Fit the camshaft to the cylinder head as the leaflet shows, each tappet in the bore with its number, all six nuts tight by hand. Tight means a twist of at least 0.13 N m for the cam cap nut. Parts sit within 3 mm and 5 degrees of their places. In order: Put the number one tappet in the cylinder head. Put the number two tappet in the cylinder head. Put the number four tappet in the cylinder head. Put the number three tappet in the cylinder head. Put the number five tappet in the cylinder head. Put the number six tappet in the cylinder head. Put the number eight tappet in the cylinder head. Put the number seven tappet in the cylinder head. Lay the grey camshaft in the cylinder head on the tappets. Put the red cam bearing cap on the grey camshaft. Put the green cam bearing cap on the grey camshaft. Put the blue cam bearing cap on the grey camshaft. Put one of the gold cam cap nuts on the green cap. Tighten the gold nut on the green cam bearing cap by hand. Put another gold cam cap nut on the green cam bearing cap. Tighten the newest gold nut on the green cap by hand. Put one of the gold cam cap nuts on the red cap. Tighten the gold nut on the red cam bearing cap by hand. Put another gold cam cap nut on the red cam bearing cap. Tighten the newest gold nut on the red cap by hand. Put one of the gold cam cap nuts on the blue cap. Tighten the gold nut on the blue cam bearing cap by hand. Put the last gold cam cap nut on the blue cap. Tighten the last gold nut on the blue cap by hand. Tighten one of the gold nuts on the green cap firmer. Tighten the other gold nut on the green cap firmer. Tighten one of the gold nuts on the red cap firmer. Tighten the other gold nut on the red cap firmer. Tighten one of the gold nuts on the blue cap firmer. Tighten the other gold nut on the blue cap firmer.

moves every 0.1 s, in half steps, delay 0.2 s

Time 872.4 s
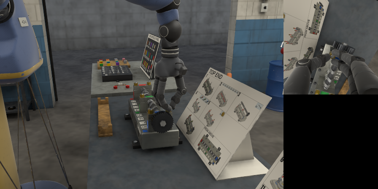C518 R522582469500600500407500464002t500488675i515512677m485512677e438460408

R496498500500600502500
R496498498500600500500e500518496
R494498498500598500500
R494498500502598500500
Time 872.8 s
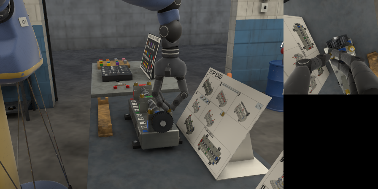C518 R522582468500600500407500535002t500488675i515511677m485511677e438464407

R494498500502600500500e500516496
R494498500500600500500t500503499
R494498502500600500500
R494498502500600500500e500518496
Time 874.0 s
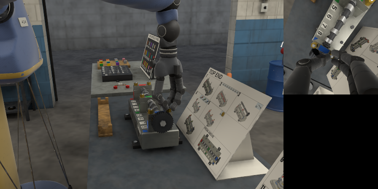C518 R520582468500600500583500555000t500489675i515510676m485512678e436472404

R500496502500568500500t500499500i500503501m500499499e502500502
R500492502t500494501i500506501m500504500
Rt500491502i500509502m500508501
Rt500491501i500508501m500509501
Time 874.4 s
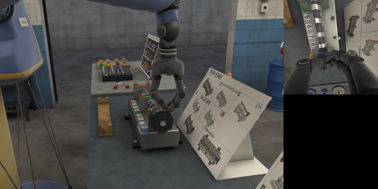C518 R520582469500600500600500495000t500489675i515509676m485511677e436473404

Rt500494501
hold
R498494502
R498482504e500482502
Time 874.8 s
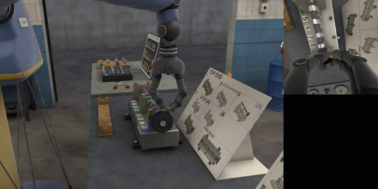C518 R521582469500600500600500493017t500480676i515518678m485519678e436473404

R498468504e498464504
R498462504e498460506
R496466502e498470506
R498476502e500484504
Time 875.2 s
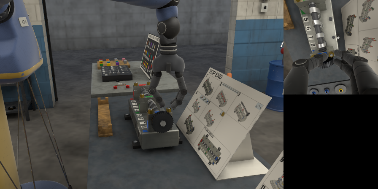C518 R521579469500600500600500493018t500479676i515519678m485520678e436468404

Re502498502
hold
hold
hold
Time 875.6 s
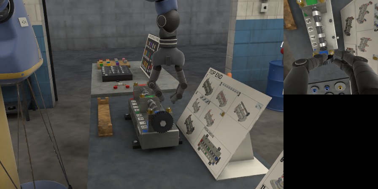C518 R521574469500600500600500493018t500479676i515519678m485520678e436464405

R496496502t500493503i500507503m500507503
Rt500476506i500528506m500527506
Rt500449505i500553504m500549505
Rt500439498i500558498m500554499
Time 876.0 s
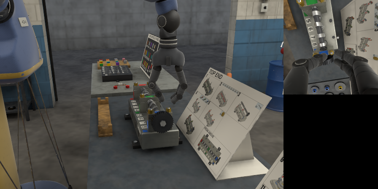C518 R521575469500600500600500493025t500475678i515523679m485523679e436464405

Rt500456495m500546494
Rt500477494i500526494m500528494
Rt500488496i500512497
hold
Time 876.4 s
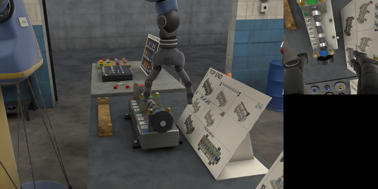C518 R521575469500600500600500493145t500415679i515582680m485582680e436464405

Rt500496499
Rt500503500i500498500m500498500
R496496508500496500500t500513501i500489500m500489500e504492506
R495496518500490500500i500488500m500489500e506484510
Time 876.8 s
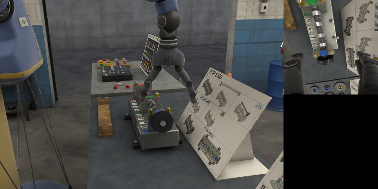C518 R521575469500600500600500493153t500407676i515591678m485590678e436464405

R493496530500480498500t500511499i500489499m500489499e510478516
R491496538500474498500t500508499i500490499m500490499e515478520
R487498546500466500500t500506500i500489500m500489500
R488496554500460500500t500506500i500488500m500488500
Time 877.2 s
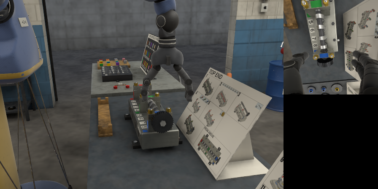C518 R520575473500600500600500503134t500421677i515577678m485577678e437460407

R486498558500456500500t500506500i500487500m500488500
R486496560500454500500t500507500i500488500m500488500
R486496562500454500500t500508500i500488500m500488500e525488529
R486496564500454500500t500508500i500488500m500488500
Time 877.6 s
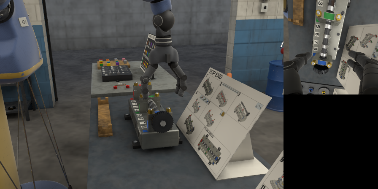C518 R517575484500600500595500532111t500429677i515562678m485563678e441457412

R486496564500454500500t500509500i500488498m500488499
R484496561500454500500t500509500i500488492m500488493
R486498558500456500500t500510500i500488487m500488488
R488498556500458500500t500510500i500488485m500487484e523490531
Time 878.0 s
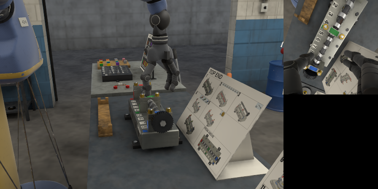C518 R515575497500600500578500562087t500439677i515548677m485548677e446454418

R488496552500462500500t500510499i500489489m500489488e521488529
R487496546500468500500t500511491i500489494m500490493e517492524
R489496538500474500500t500512486i500490498m500491498e515498520
R493498530500478500500t500512484i500495500m500495500e512500516
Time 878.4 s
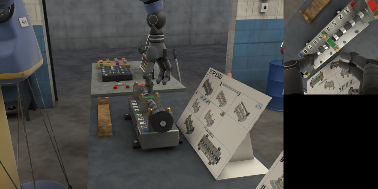C518 R513574508500600499556500583059t500451676i515532661m485532661e451452425

R495496522502484500500t500511489i500496500m500495500e508502510
R494498516502488500500t500509495e506502508
R496508510500494500500t500507499
R498520504t500506500
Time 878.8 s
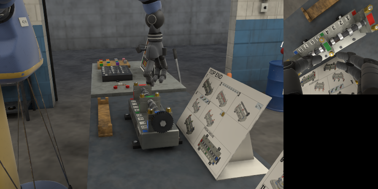C518 R511575514500600500543500590036t500466659i515525660m485525660e453450429

R498532502t500505500e508534494
R498536500t500504499i500499500m500499500e508542492
R496532500t500501500i500499500m500499500
R498522502t500501500i500500501m500500501
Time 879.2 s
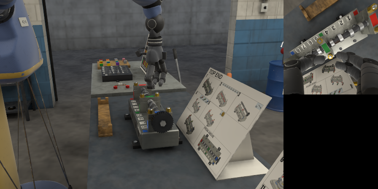C518 R511580515500600500542500591028t500474659i515524660m485524660e455453430

R498510504i500501500m500501500
hold
R496496502
hold
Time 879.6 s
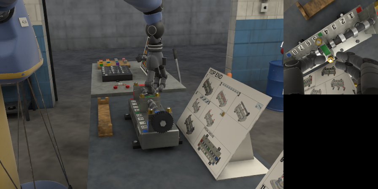C518 R511585515500600500542500591027t500475659i515524660m485524660e456458430

hold
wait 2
R498498500
hold
hold
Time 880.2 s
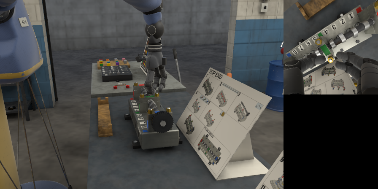C518 R511585515500600500542500591027t500475659i515524660m485524660e456458430

hold
R500500502500504500500
R500506500500506500500
R500512500
R498512502500502500500
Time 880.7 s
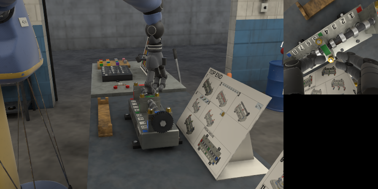C518 R511585514500600500543500590027t500475659i515524660m485524660e456458429

R496506502
R496500502
hold
Rt500504500i500496500m500496500
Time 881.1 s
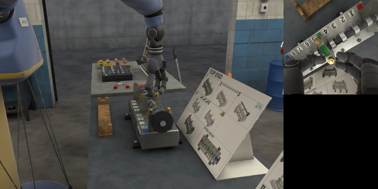C518 R512588514500600500545500589027t500475659i515524660m485524660e457460430

Rt500505500i500495500m500495500
Ri500495500m500495500
Rt500503500i500495500m500495500
Rt500503500i500495500m500495500
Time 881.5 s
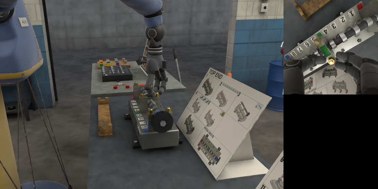C518 R512588514500600500545500589022t500478659i515521660m485521660e457460429

Rt500503500i500495500m500499500
Rt500503500i500495500m500501500
Rt500504500i500495500
Rt500504500i500495500
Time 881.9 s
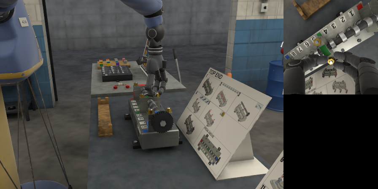C518 R512588514500600500545500589013t500481659i515516660m485518661e457460429

Rt500499500i500495500
Ri500495500
Rt500506496i500496497m500493497
Rt500514491i500492494m500488494
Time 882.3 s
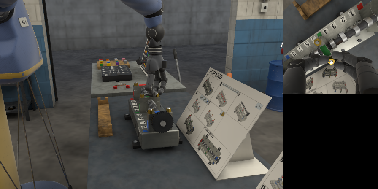C518 R512588514500600500545500589008t500484659i515510660m485519661e457460429

Rt500520487i500488491m500483491
R498496504500502500500t500518489i500490494
R500496504500514500500t500518489m500483492
R500496506500526500500i500495498m500482491
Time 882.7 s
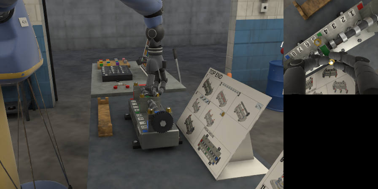C518 R511588514500600500545500589002t500486658i515502655m485518660e457460429

R500496506500532500500m500481491e502506500
R502498506500532500500t500518488i500494497m500480490
R502498506500532500500
R502498506500534498500
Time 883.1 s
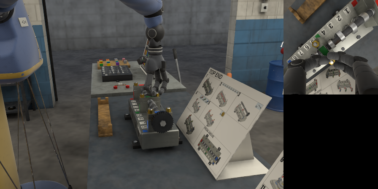C518 R511588514500600500558500582000t500487658i515499655m485519660e457461429

R502498506500534500500
R502498506500534500500
R502498506500534500500e502508500
R504498506500532500500
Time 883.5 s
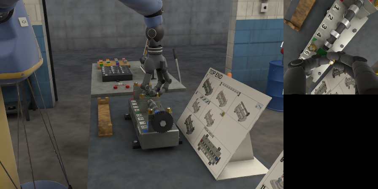C518 R512588514500600500575500566000t500487659i515499655m485518661e457462429

R502498504500520500500
R502498504
hold
hold
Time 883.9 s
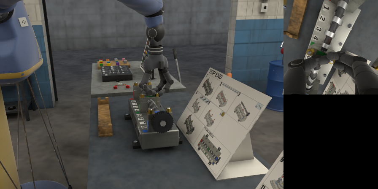C518 R512587515500600500587500550000t500486659i515499655m485519661e457463429

Rt500510494i500497498m500489495
R502496504t500499500i500499500m500499500
R502494504t500498500i500502500m500501500
R502492504t500497500i500503500m500503500
R500490504t500497499i500505500m500505500
R498490502t500494500i500514502m500508500
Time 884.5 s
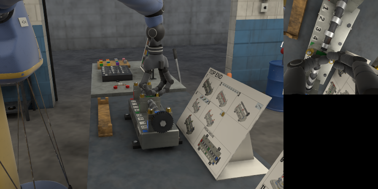C518 R512587515500600500587500549002t500484659i515499655m485518661e457463429

R498490502t500490501i500520504m500508500
R498490500t500493500i500518504m500503499
R498490502t500497499i500512503m500498499
R496492502
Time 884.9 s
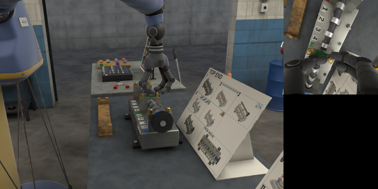C518 R513586515500600500587500549018t500478659i515511657m485526661e457462429

R496494502i500503501
hold
R498496502
hold
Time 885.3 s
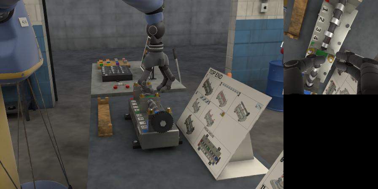C518 R512585515500600500587500549027t500475658i515523660m485524660e457462429

R498494502
R494478502500496500500
R490464500500492500500e492480496
R480466499500480500500
R472480497498470498500
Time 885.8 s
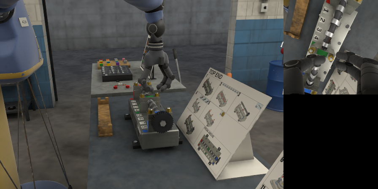C518 R512582515500600500586500551027t500475658i515523660m485524660e456461428

R466496495498464500500
R466504495500462500500
R468506495500462500500
R466506497500462500500e490498488
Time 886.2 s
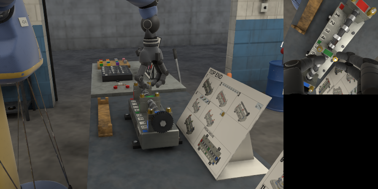C518 R506579514500600500573500568027t500475658i515523660m485524660e454458426

R466506497500462500500
R466506495498462500500
R470508495498466500500
R474508497500472500500
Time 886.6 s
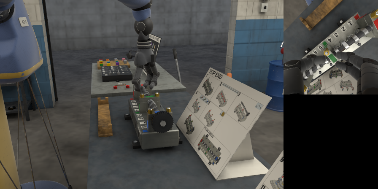C518 R500581513501600500551499586027t500475658i515523660m485524660e451457423

R480510499500482502500
R486512500500488502500
R494508502500494500500
hold
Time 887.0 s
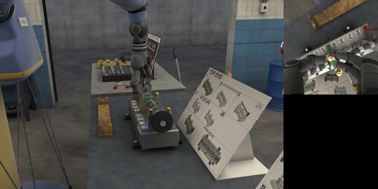C518 R495584511500600500535500594027t500475658i515523660m485524660e450458421

hold
R500500500500504500500
R500506498500506500500
R500512500
R498512502e502504502
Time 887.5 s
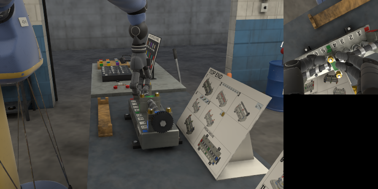C518 R495585511500600500534500594027t500475658i515523660m485524660e450459421

R498506502e502502502
hold
hold
Rt500504500i500496500m500496500
